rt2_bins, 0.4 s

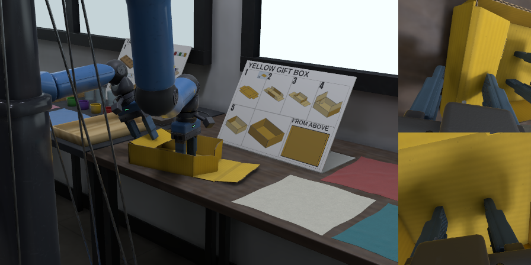R 424 -55 15, 0 0 -100, 99 12 0, 51. L 403 87 62, 22 -34 -91, 10 -92 37, 52. Base. Camera -770 -973 553, 77 56 -29, 59 -81 1

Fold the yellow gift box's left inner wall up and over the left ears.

0 128 128 128 128 128 128 117 127 136 125 128 128 128 119 128 128 128
